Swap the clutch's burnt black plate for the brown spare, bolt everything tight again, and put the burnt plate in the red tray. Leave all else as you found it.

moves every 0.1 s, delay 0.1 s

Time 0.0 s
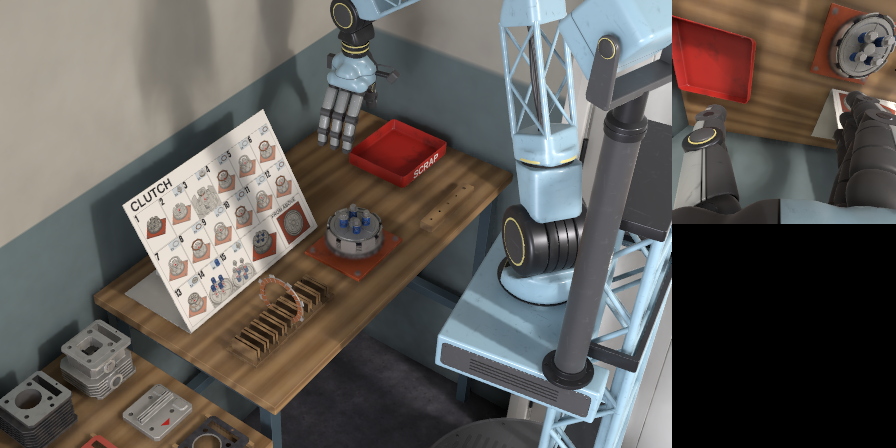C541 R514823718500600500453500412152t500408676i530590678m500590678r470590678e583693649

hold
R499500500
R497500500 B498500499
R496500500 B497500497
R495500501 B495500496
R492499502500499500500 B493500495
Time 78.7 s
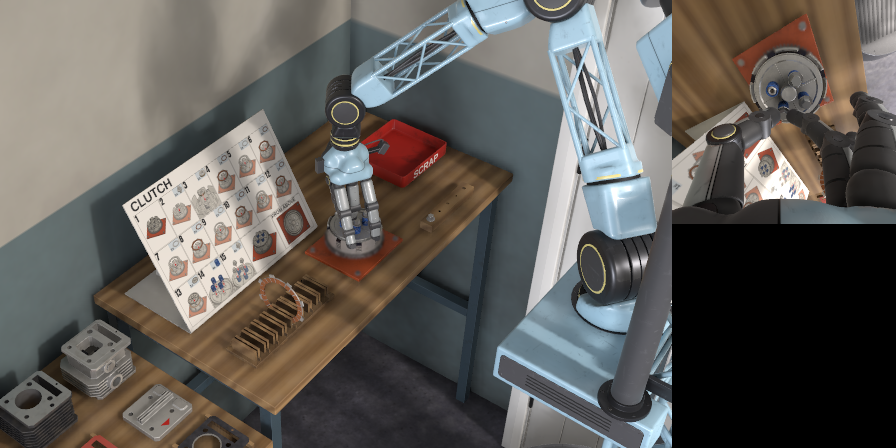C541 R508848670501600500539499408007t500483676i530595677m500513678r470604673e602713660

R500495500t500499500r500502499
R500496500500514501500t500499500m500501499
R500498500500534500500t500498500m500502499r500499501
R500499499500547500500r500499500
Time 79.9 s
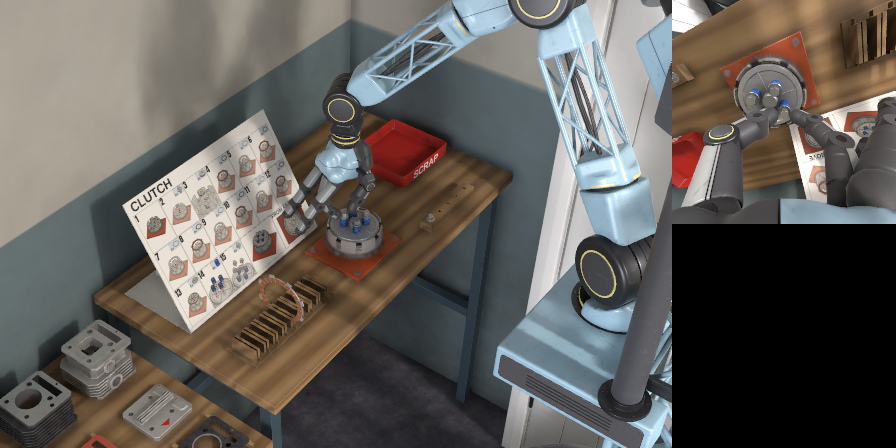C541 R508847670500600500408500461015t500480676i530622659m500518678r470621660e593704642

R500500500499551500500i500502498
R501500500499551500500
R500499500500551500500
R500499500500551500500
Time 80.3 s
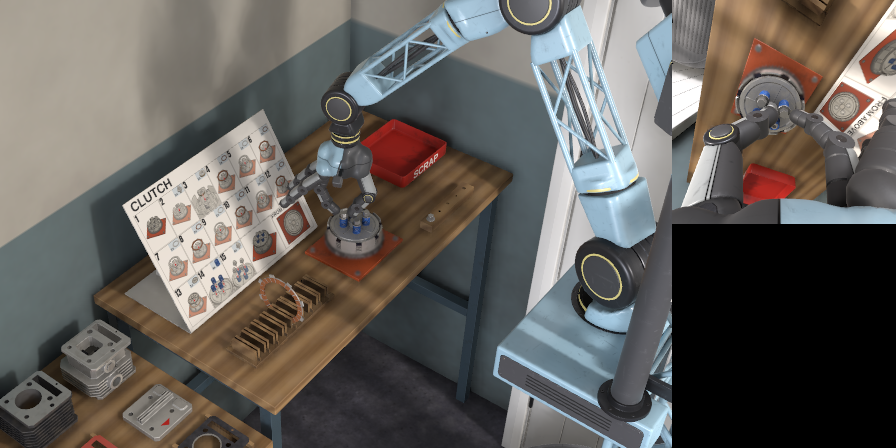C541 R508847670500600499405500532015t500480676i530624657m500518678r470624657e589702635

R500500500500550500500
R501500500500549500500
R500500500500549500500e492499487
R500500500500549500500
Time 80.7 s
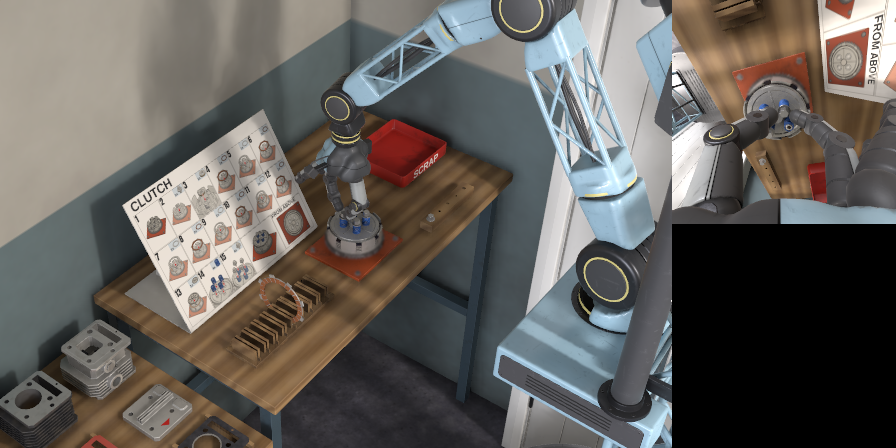C541 R508847670500600500449500586015t500480676i530625657m500518678r470624657e584701628

R500500500500549500500
R500500499500549500500
R500500499500549499500
R500500500500549499500
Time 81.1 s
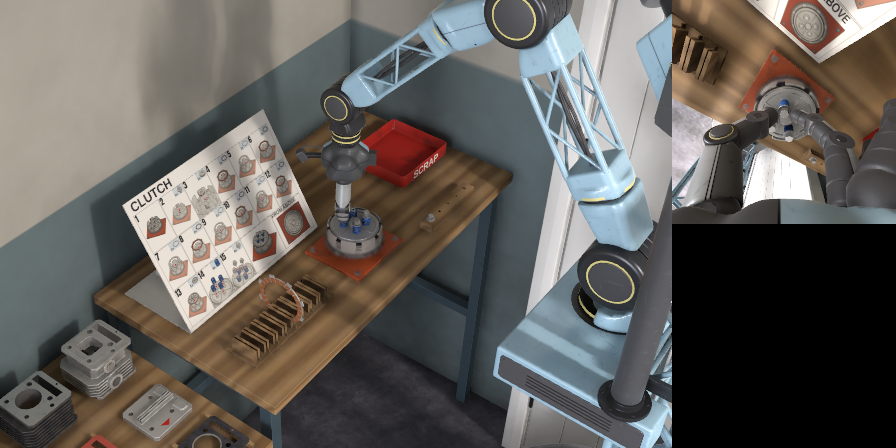C541 R508847670499600500517500599015t500480676i530625657m500518678r470624657e581701622

R500500500500549500500
R500500500500549500500
R500500500500549500500
R500500500500548500500
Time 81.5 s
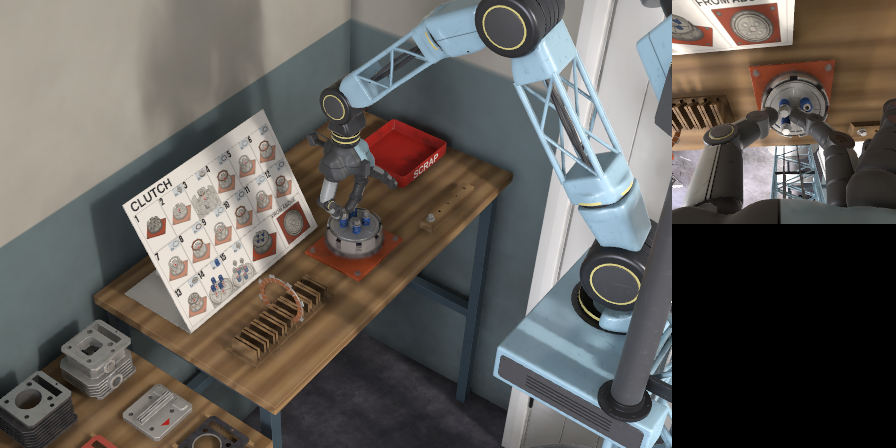C541 R508847670500600500576500565015t500480676i530625657m500518678r470624657e577701616

R500501500500548500500e491501488
R501501500500549500500
R500503501500542499500
R500504500500524499500
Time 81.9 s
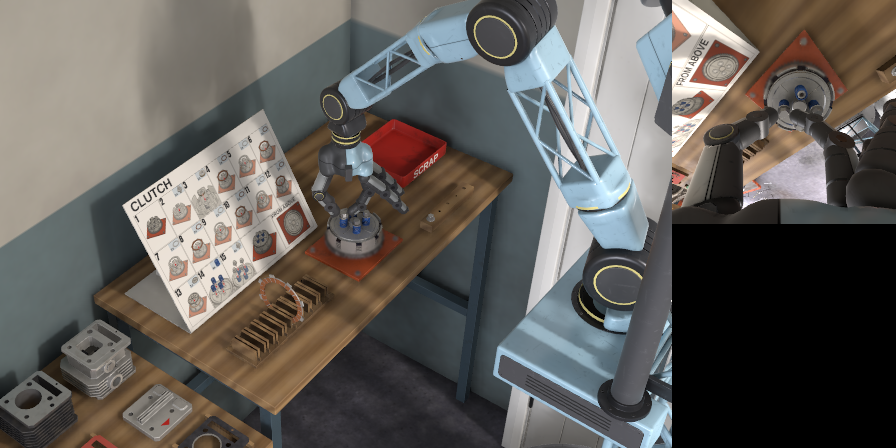C541 R508847670499600500600501501015t500480676i530625657m500518678r470624657e573701611

R500505500
hold
hold
hold
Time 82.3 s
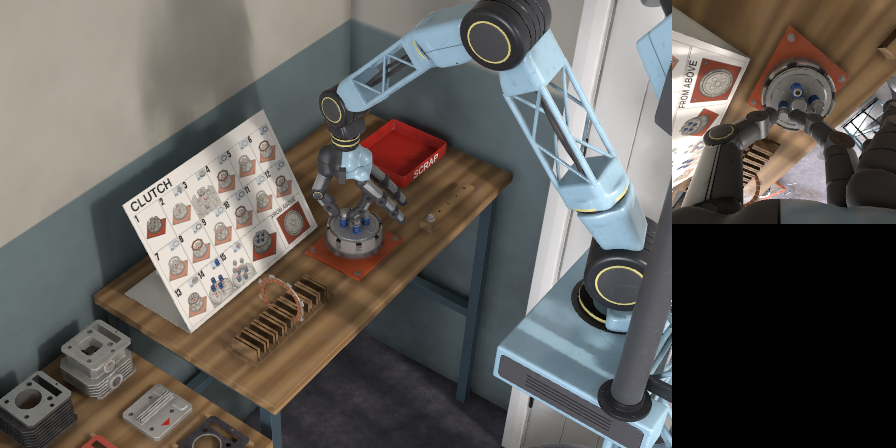C541 R509848670500600500599500488015t500480676i530625657m500518678r470624657e570702609

Rt500503500m500497500
R499500500t500505500m500495500
Rt500505500m500495500
Rt500505500m500499500
Rt500503498i500499501m500494497r500499501
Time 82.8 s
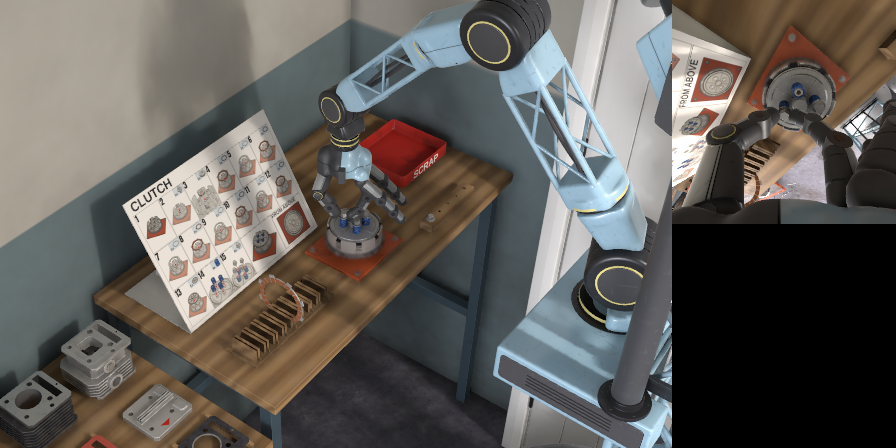C541 R508848670500600500599500489010t500483676i530625657m500516679r470624657e570702609

R500500500500497500500t500504498i500495504m500491496r500495505
R500500500500480500500i500493506m500490496r500493506
R500500500500462501500t500506498i500492506m500488496r500493506
R500499501500451501500t500507498i500492506r500493505
R500499500500449500500i500492506r500492506
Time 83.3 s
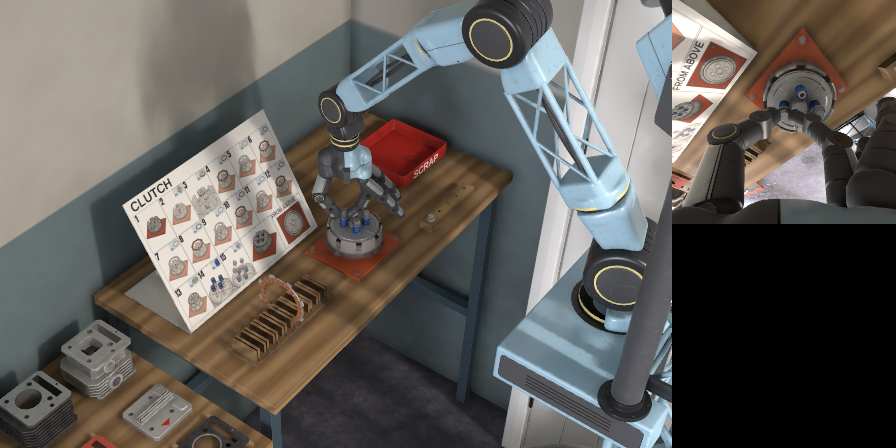C541 R508848670500600500599500515008t500484676i530619662m500515678r470618662e572702611

R500500500500448500500t500507497i500493505r500492506
R500500500500448501500t500508497i500493505m500487495r500492505e513499518
R500500500500449501500i500492505m500486495r500494504
R500499501500449500500t500509496i500492505m500485494r500495503
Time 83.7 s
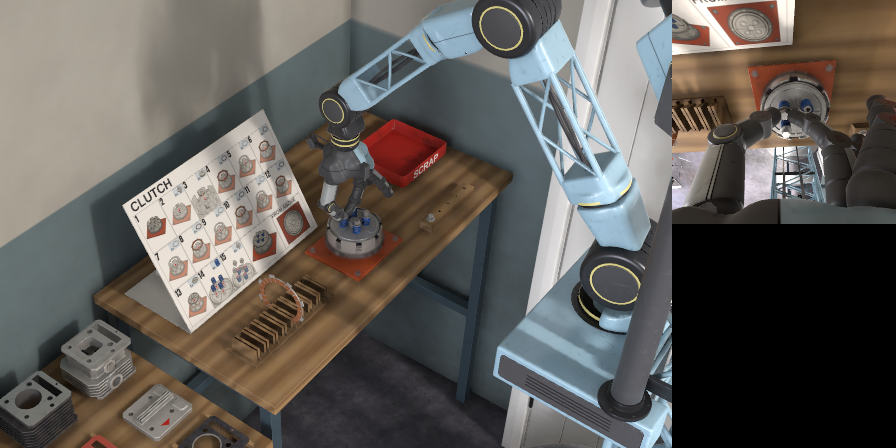C541 R508848670500600500564500577007t500484676i530610668m500515678r470610669e576701618

R499499500500449500500t500510496i500492505m500484494r500494504
R499500500500449500500i500492504
R499499500499449500500
R499500500499449500500
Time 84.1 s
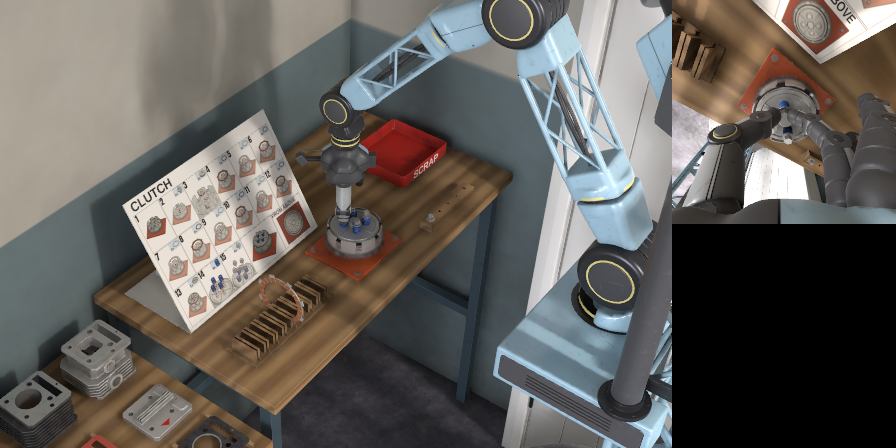C541 R508848670500600501496499600007t500484676i530601674m500514678r470603673e581701624

R499500500499449500500i500496502e513502519
R500500500500449501500
R500500500500449500500
R500500499500449500500
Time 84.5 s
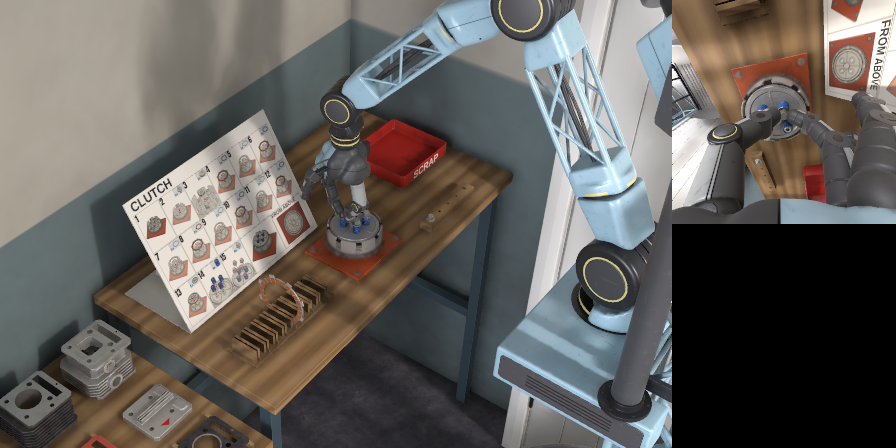C541 R508848670500600500431500572007t500484676i530596676m500514678r470602674e585702630

R499500499500449500500
R500500499500448500500
R500500499500448499500
R500500499500449499500
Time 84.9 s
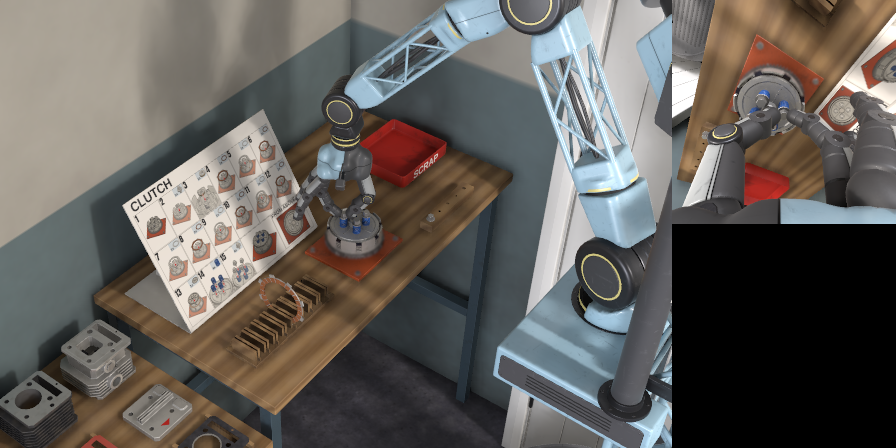C541 R508848670500600500400500508007t500484676i530595676m500514678r470602674e589703637

R500501499500449500500e512507522
R500500499500449500500
R500500500500449500500
R500501499500449499500
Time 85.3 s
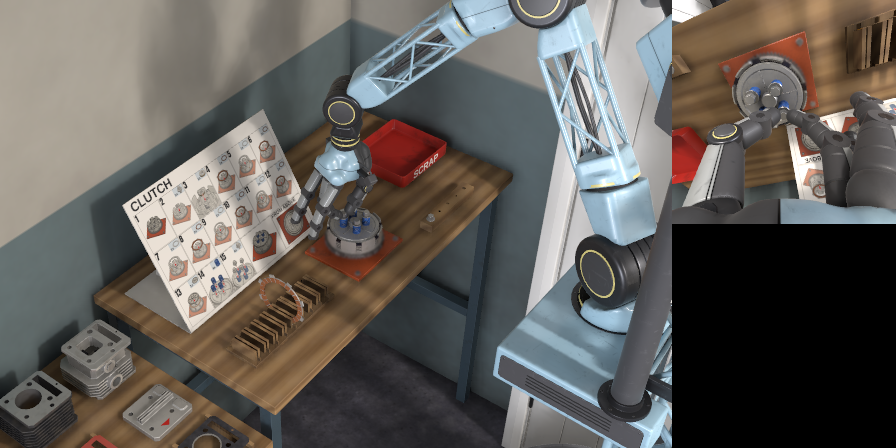C541 R508848670500600500420500440007t500483676i530595676m500514678r470602674e594705645

R500500500500449499500
R500500500500449500500
R500500500500449500500
R500500500500449500500
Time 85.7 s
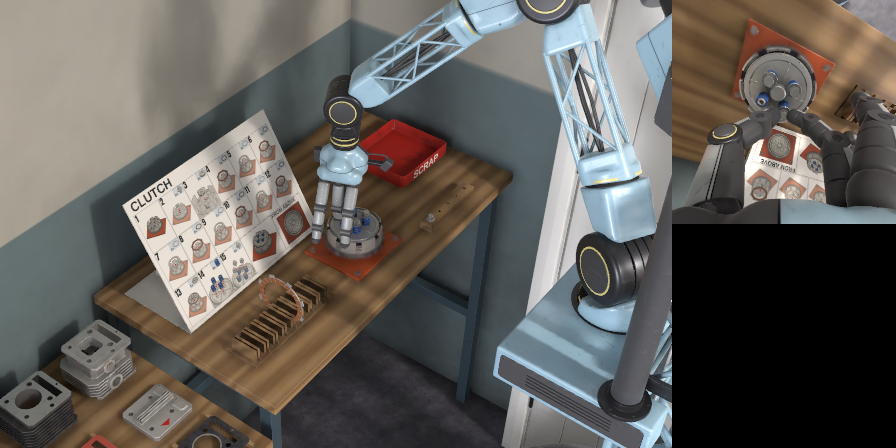C541 R508848670500600500480500402007t500483676i530594677m500513678r470602674e599709653

R500500500500455500500e512513522
R500500500500473500500
R500500500500490500500
hold
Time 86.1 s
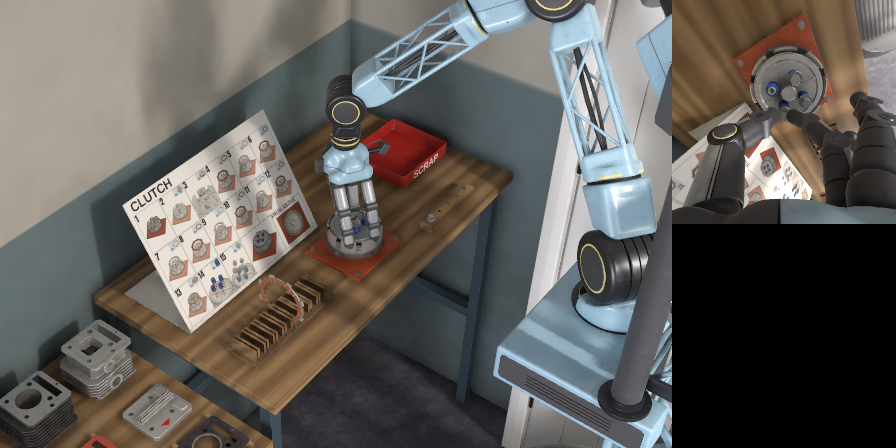C541 R508848670500600500539500408007t500483676i530594677m500514678r470602674e603714661

hold
R500499500t500507497m500491496
R500497500t500502499m500498499
R500496500t500499500m500501500
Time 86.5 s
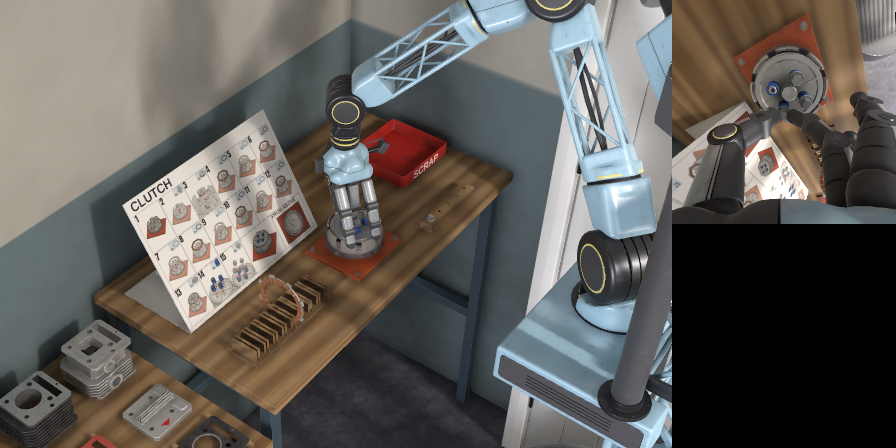C541 R508848670500600500540500408007t500483676i530594677m500514678r470602674e603714661

R500495500500504500500
R500496500500520500500t500499500
R500498500500539500500t500498500m500501500
R500499499500549500500t500496500m500503500
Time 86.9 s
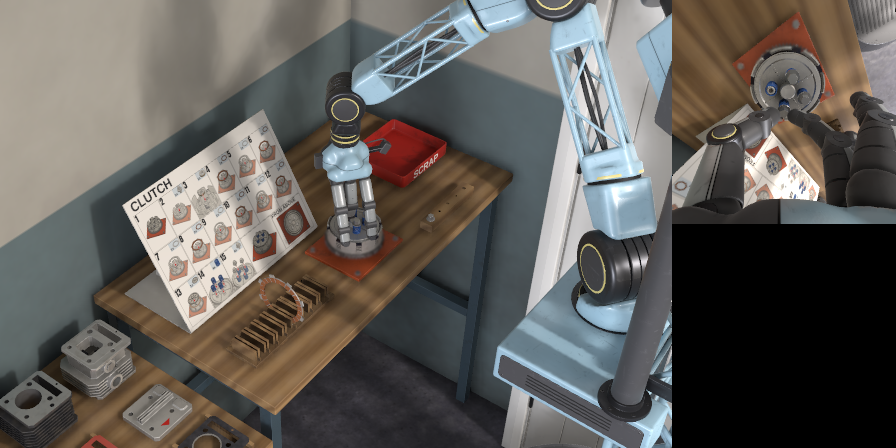C541 R508847670500600500523500403009t500482676i530594677m500515679r470602674e603712659

R500500499500551500500t500497500
R500500500500551500500i500512494m500503500r500510494
R500500500500551500500i500517491r500513491
R500500500500551500500i500517490r500512492
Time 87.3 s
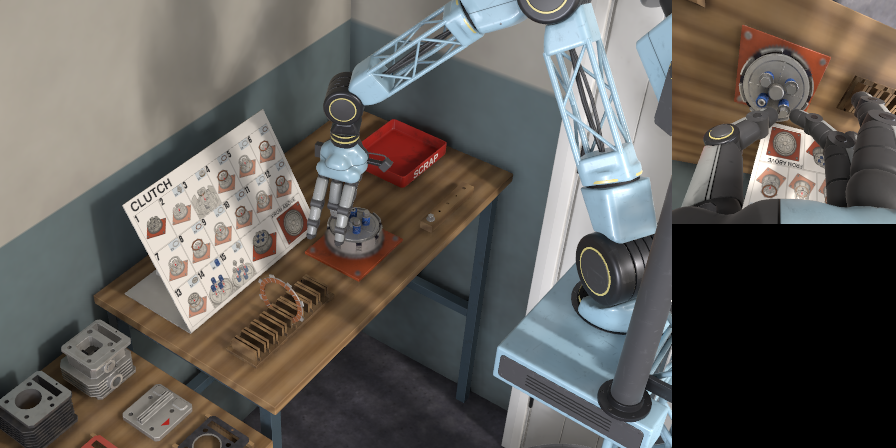C541 R508847670500600500452500412015t500479676i530600674m500518679r470606671e598707649

R500500500500551500500i500516489r500509493e490493483
R500499500500551500500i500514490r500511491
R501499500500551500500i500512491r500510492
R500499500500551500500
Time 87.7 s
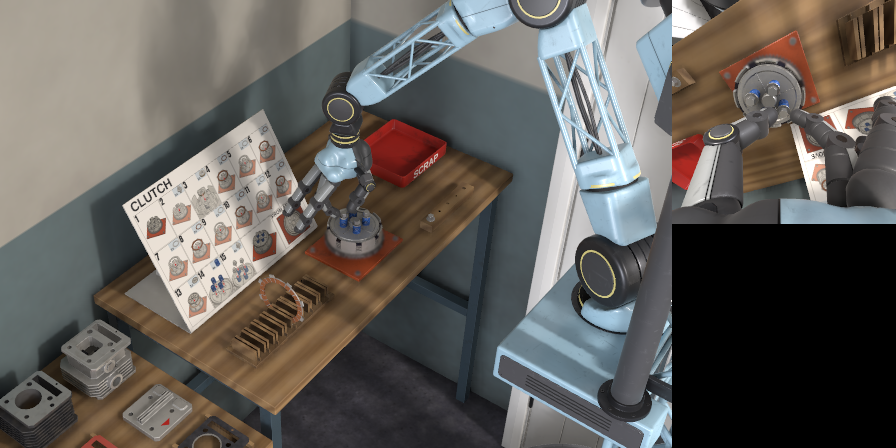C541 R508847670500600500406500466016t500479676i530620661m500519679r470619662e593704642

R500500500500551500500i500503497
R500500501500551500500r500501499
R500500500500551500500i500502498
R500500499500551500500i500504496
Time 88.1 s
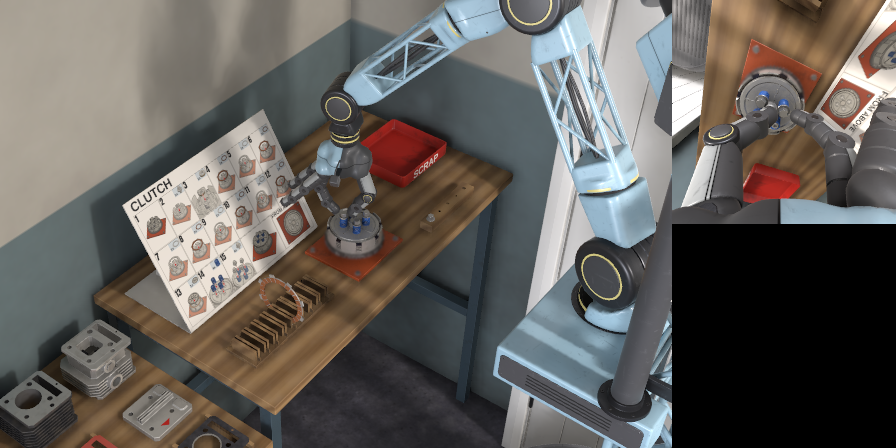C541 R508846670500600500407500537016t500479676i530621660m500519679r470624657e589702634

R500500500500550500500
R500500500500549500500
R500499500500549500500e493499488
R500500500500549500500
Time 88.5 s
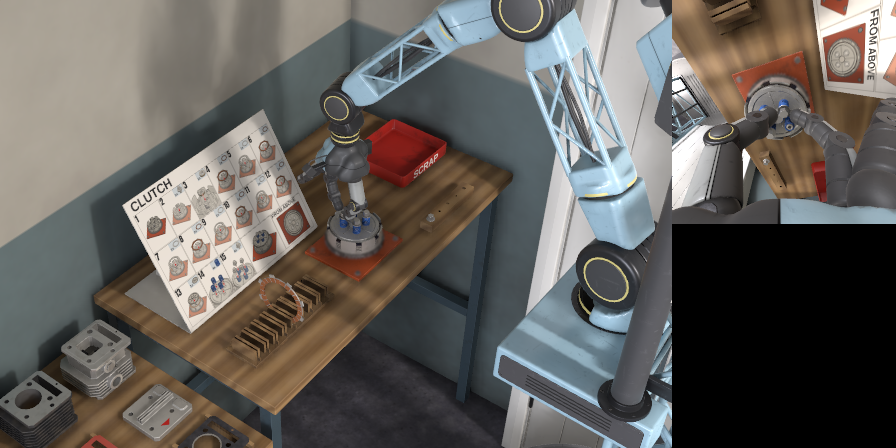C541 R508847670500600500454500589016t500479676i530622659m500519679r470625657e584701628

R501500500500549500500
R500500500500549500500
R500500500500549500500
R500500500500549500500
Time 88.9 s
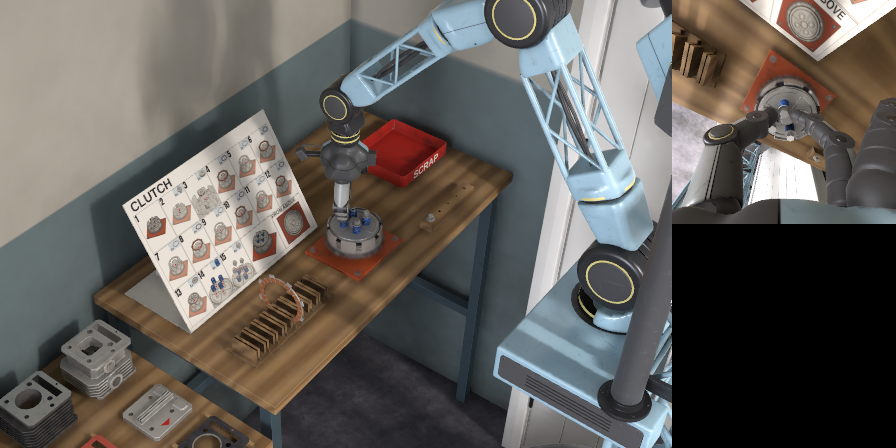C541 R508846670500600500522500598016t500479676i530622659m500519679r470625657e581701623

R500500500500549500500
R500500500500549500500
R500500500500549500500
R500500500500549499500
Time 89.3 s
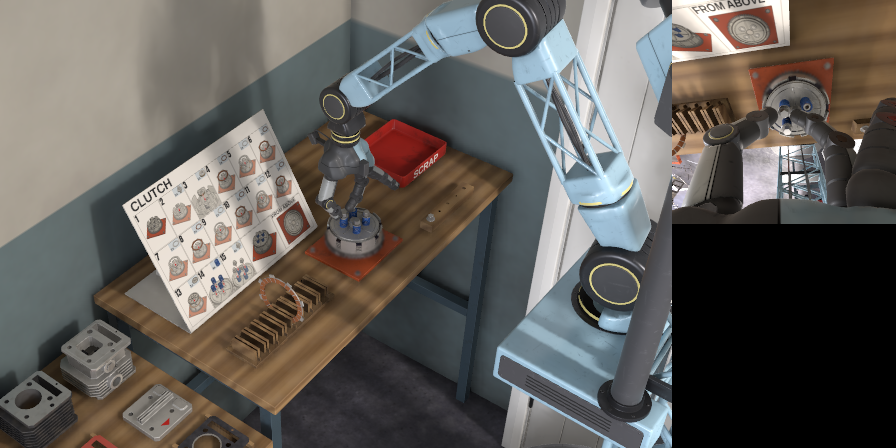C541 R508846670499600500580501561016t500479676i530622659m500519679r470625657e577701617

R500501499500548499500
R500502500500548500500
R500503500500537500500
R500504500500519500500e496502498
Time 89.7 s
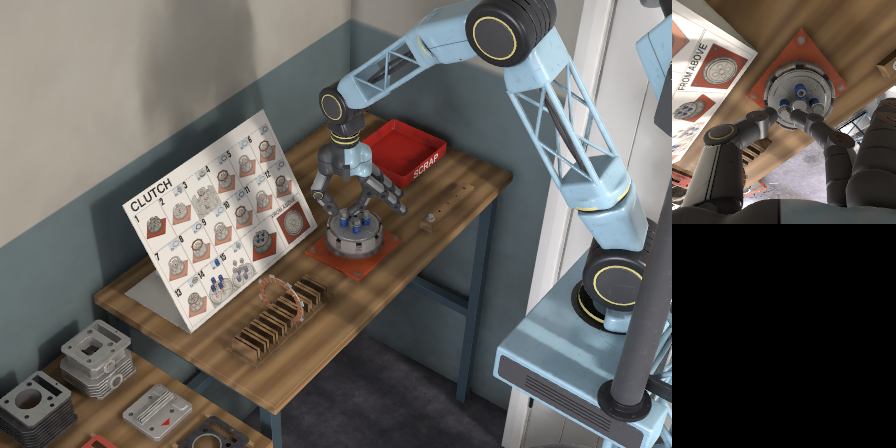C541 R508847670500600500600500497016t500479676i530622659m500519679r470625657e573701611

R500505500
hold
hold
Rt500501500i500503497m500498500
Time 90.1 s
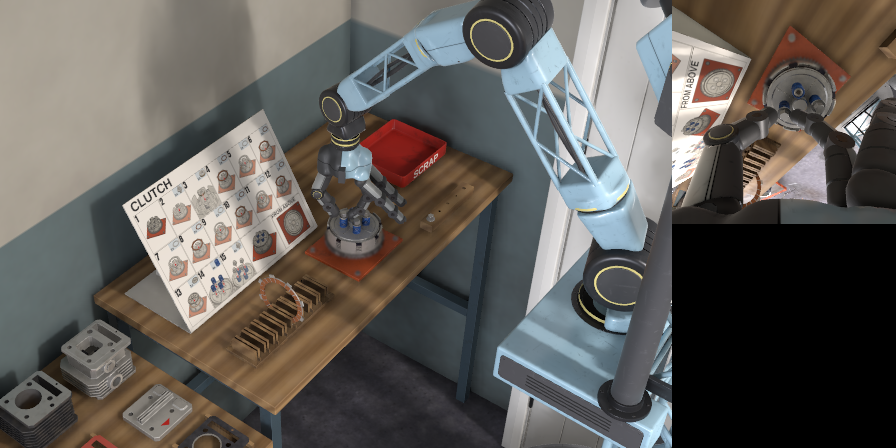C541 R508848670500600500599500488016t500479676i530622659m500519679r470625657e571702610

Rt500505500m500495500
R501500501500499500500t500506500m500494500
Rt500506499i500503497m500498499
R500500500t500502499m500497498
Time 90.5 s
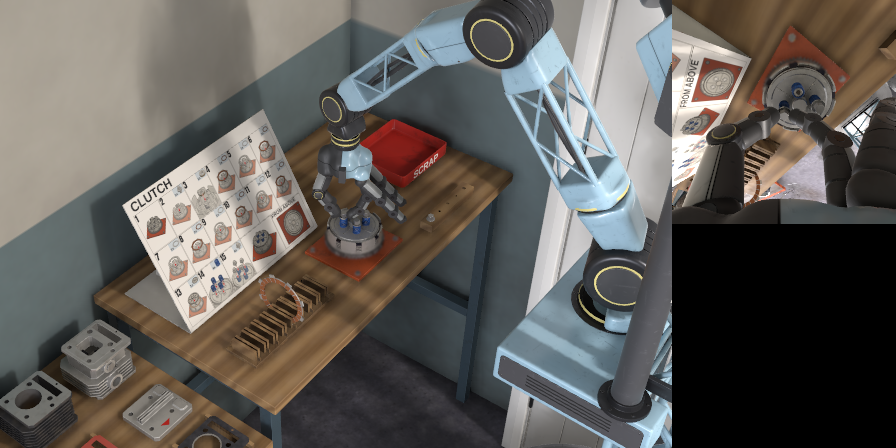C541 R508848670500600500599500489010t500482677i530621660m500516679r470625657e571702610

R500500500t500505498i500502498m500491497r500498502
R500500500500497500500t500506497i500499500m500489496r500494505
R500500500500481500500t500507497i500497502m500488496r500493506
R500500500501462500500i500496503r500493506
R500500500500451500500t500508497i500497502m500488495r500492506
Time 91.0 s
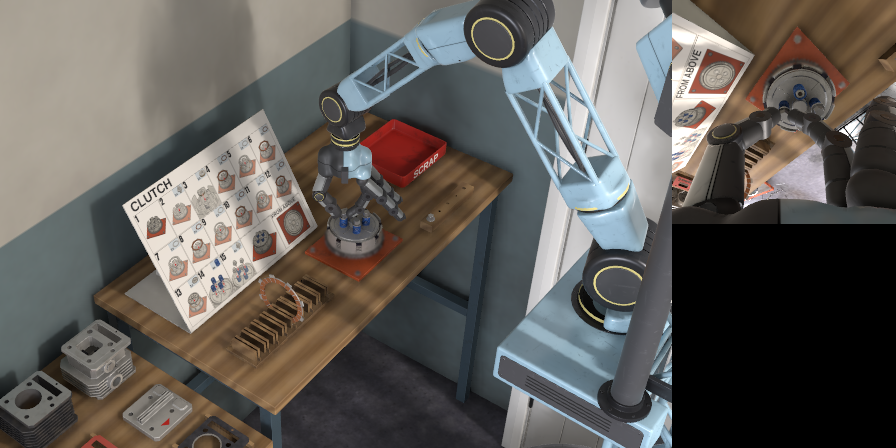C541 R508848670500600500600500506008t500484676i530615665m500515678r470619662e572702611

R500499500500449500500i500499501r500492506
R500500500500450500500t500509497i500499500m500487495
R500499500500450501500t500510496m500486494r500493505
R500499500500450501500i500499501m500485494r500493504
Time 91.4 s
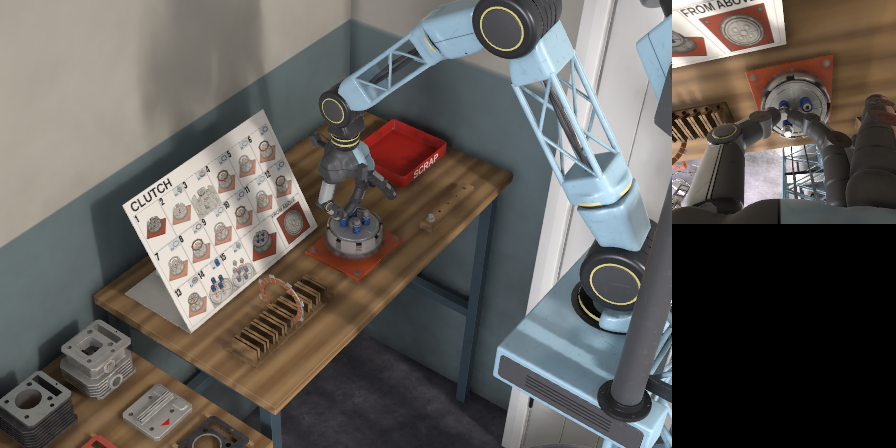C541 R508848670500600501572499570007t500484676i530610669m500514678r470611668e576701616

R500500500500450500500i500493504
R500499500500450500500e512500518
R500499500499450500500i500495503r500494503
R500499501499450500500i500495503r500493504
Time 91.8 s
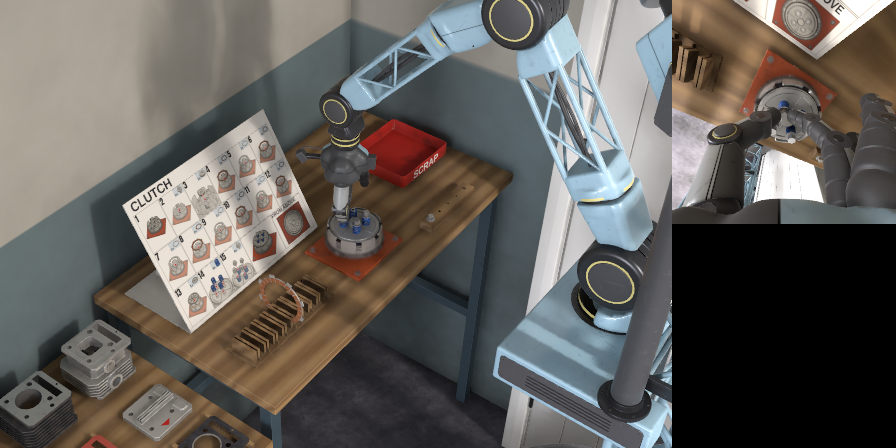C541 R508848670500600501509499600007t500484676i530604672m500514678r470605672e580701622

R500500500500450500500
R500500500500450500500r500495502
R500499500499450500500
R500500500499449500500
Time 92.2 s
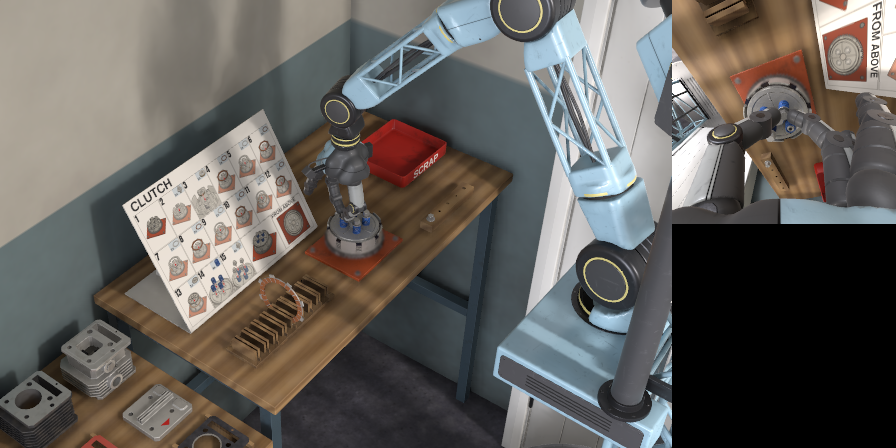C541 R508848670500600500441500581007t500484676i530601674m500514678r470597675e584702629

R500500500500449500500r500498501
R500499500500450500500
R500500500500450500500e512504519
R500500500500450500500
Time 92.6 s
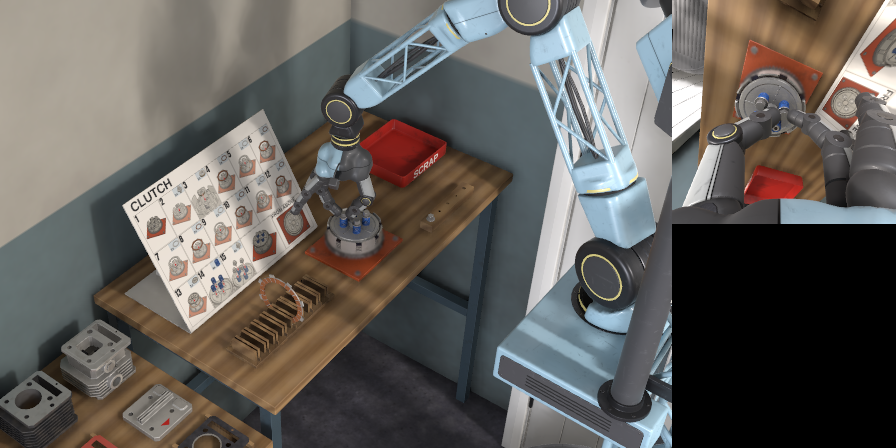C541 R508848670500600500405500531007t500484676i530600674m500514678r470595676e588703635

R500500499500450500500
R500500499500450500500
R500500500500449500500
R500500500500448500500
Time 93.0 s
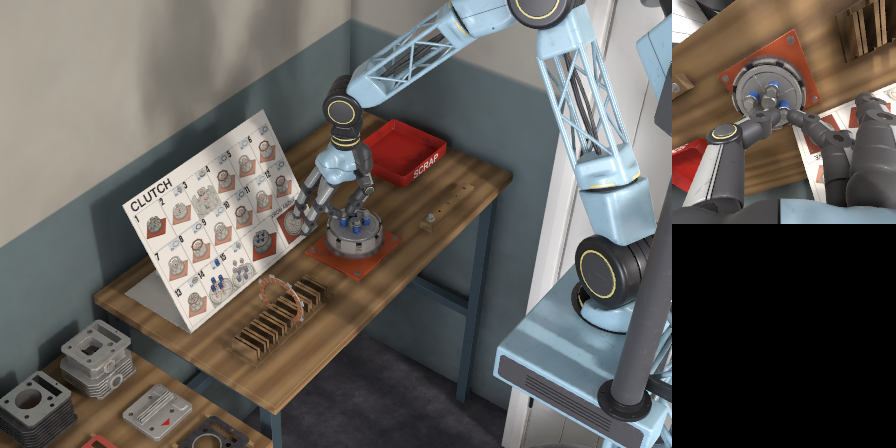C541 R508848670500600500412500453007t500484676i530600674m500514678r470595676e593705643

R500500499500448499500
R500500500500448499500e512511523
R500500500500448500500
R500500500500449500500
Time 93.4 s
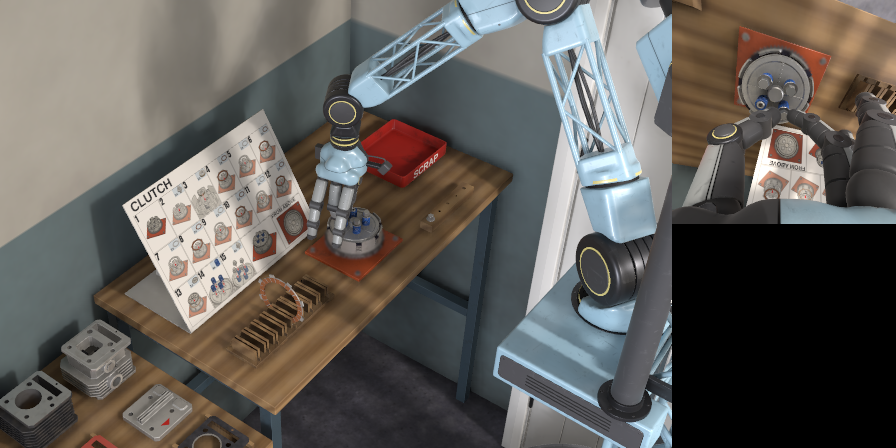C541 R508848670501600500466500406007t500484676i530600674m500514678r470595677e597708651

R500500500500449500500
R500500500500450500500
R501500500500450500500
R500500500500453500500e513515523
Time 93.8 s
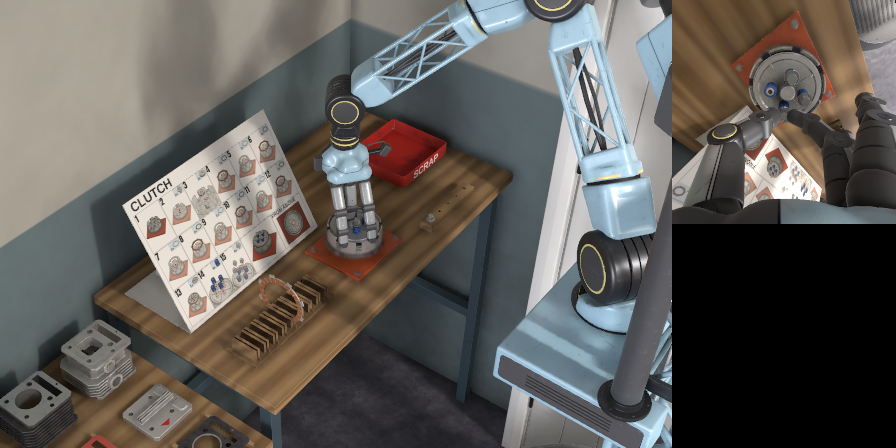C541 R508848670500600500537500407007t500484676i530600674m500514678r470595677e603713660

R500499500500469500500
R500497500m500486495
R500494499
R500493500
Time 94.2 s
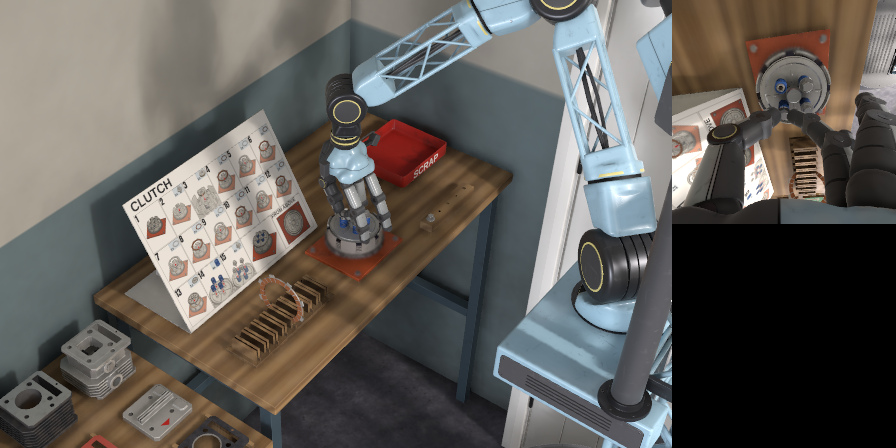C541 R508847670500600500568500426007t500484676i530600674m500514678r470595677e606717666

R500494501
R500495500
R500493500500501500500
R501489500500503500500
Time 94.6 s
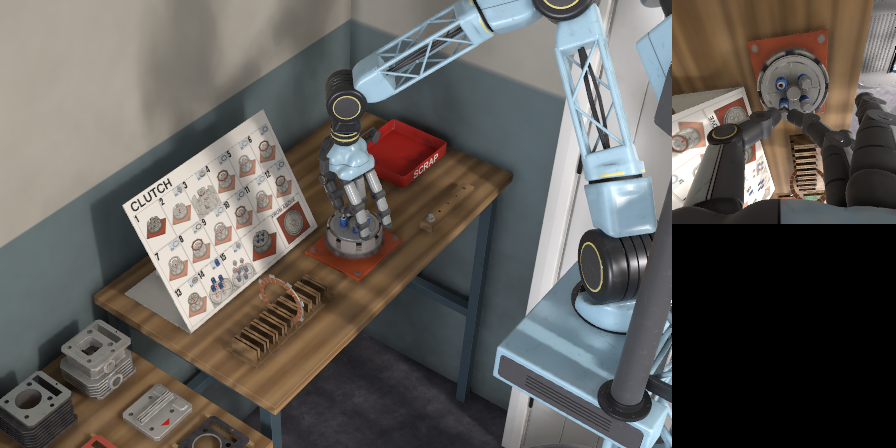C541 R508845670500600500567500426007t500484676i530600674m500514678r470595677e607716665

R503487501500510500500
R506487503500520500500
R512490506500533500500
R517493508500543500500
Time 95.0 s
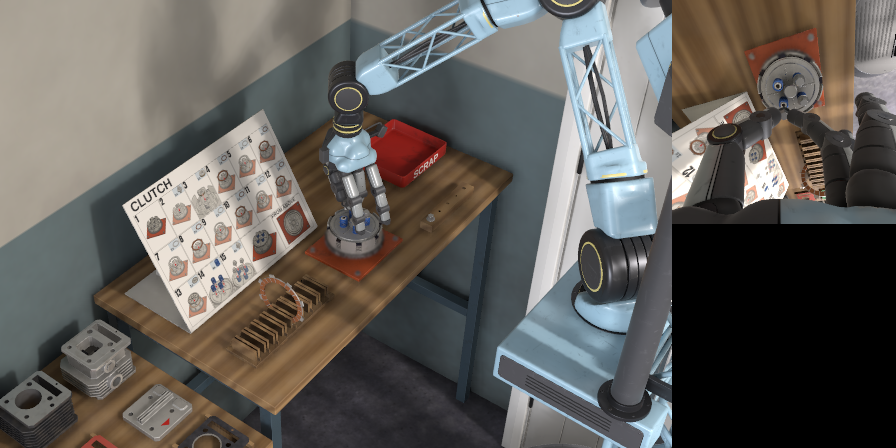C541 R510840671500600500551500414007t500484676i530600674m500514678r470595677e608712661

R521496510500549500500
R523498511500552500500
R525499512500553500500e505484478
R525500512500553500500
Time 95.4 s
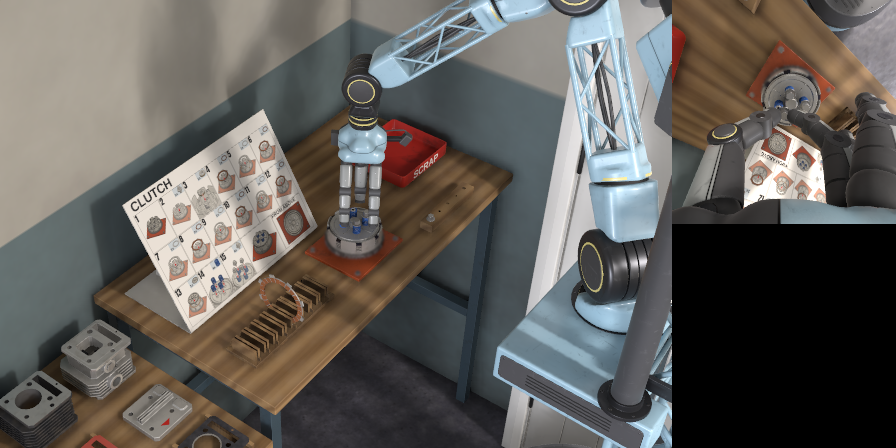C541 R519839675500600500484500401007t500484676i530600674m500514678r470595677e610704651

R525500513500553500500
R525500512499553500500
R525500512499553500500
R525500513500554500500
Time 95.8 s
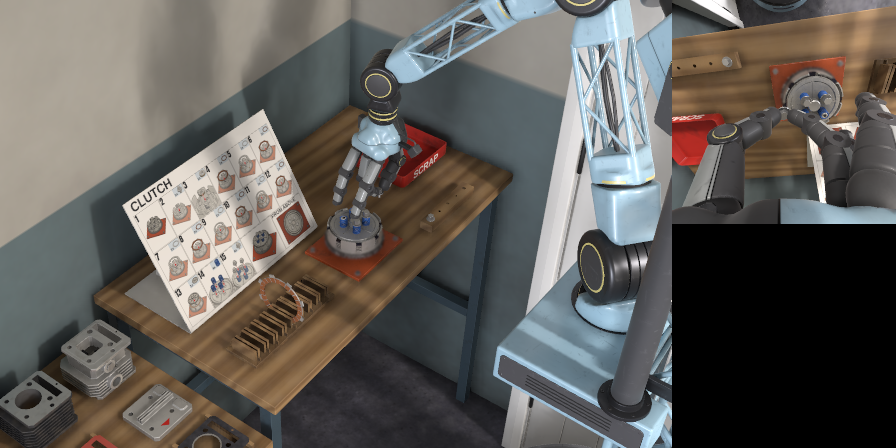C541 R529839679500600500421500439007t500484676i530600674m500514678r470595677e611699642

R525500512500554499500
R525500511500553499500
R524500512500553500500
R523503512500553500500
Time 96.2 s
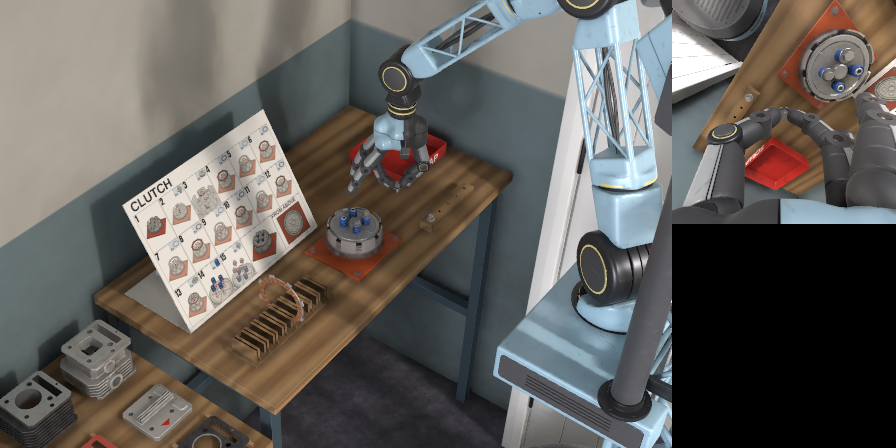C541 R539839684500600500401500511007t500484676i530600674m500514678r470595677e611695634

R520506510500553500500
R518509509500553500500e497500496
R516512508500553499500
R515514507500552499500
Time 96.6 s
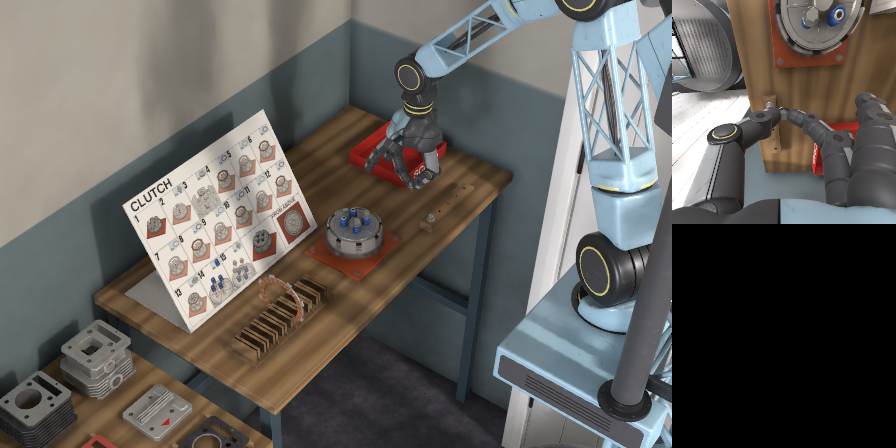C541 R547842689500600500435500576007t500484676i530600674m500514678r470595677e610694631

R513515506500551500500
R513515505500551500500
R514514506500551500500
R514515507500552500500
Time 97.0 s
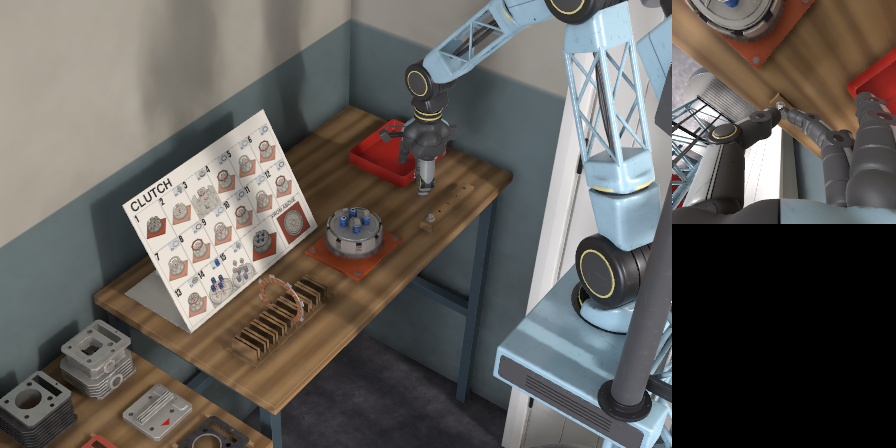C541 R553848691500600499503501600007t500484676i530600674m500514678r470595677e606695631

R514516507501553500500
R514516507501554500500
R513515506500554500500
R514515507500553500500e487505503
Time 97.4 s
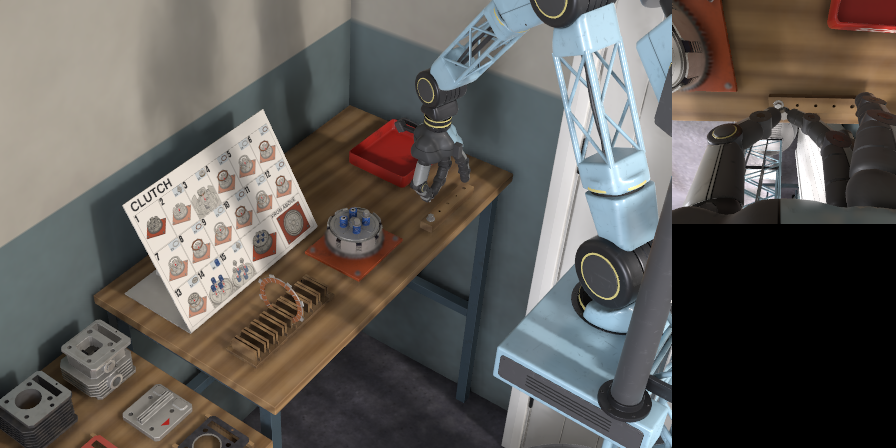C541 R558853694500600500563500577007t500484676i530600674m500514678r470595677e601696631

R513514507500549499500e487505504
R512513506500543499500
R508510504500532500500
R506506502501521500500
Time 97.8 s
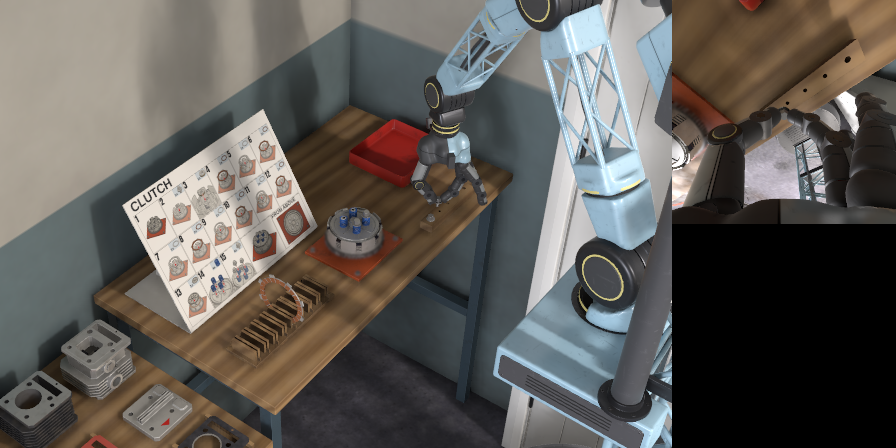C541 R564860696500600499599500513007t500484676i530600674m500514678r470595677e595699632

R503502501501510500500
hold
R500500500500501500500
hold
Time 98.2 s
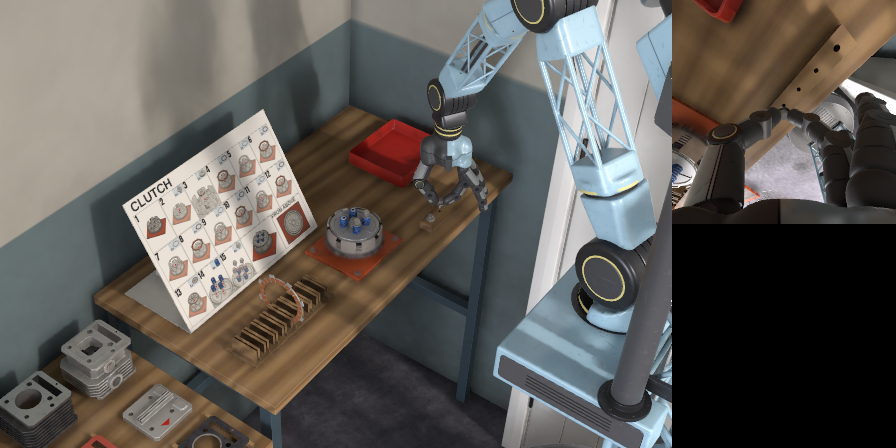C541 R565861697500600500600500499007t500484676i530600674m500514678r470595677e593699632

hold
R500502500500500498500
R500504500500500496500
R499506500500500496500
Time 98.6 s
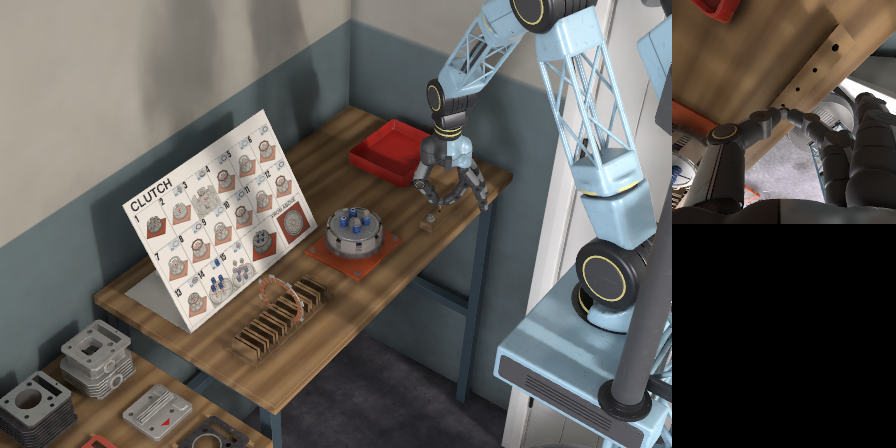C541 R565861697501600500600499498007t500484676i530600674m500514678r470595677e593699632

R500507499500500496500
R501508500
R500508500
R500508500
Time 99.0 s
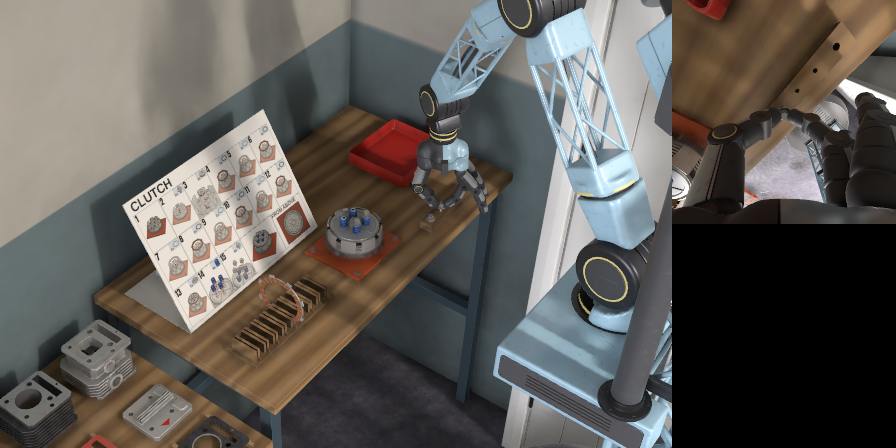C541 R565863697506600500600494498006t500484675i530600674m500514678r470595677e588701633

R499510500
Rt500506498m500488496r500501499
Rt500503499i500503498m500492497r500506497
Ri500505496r500510495
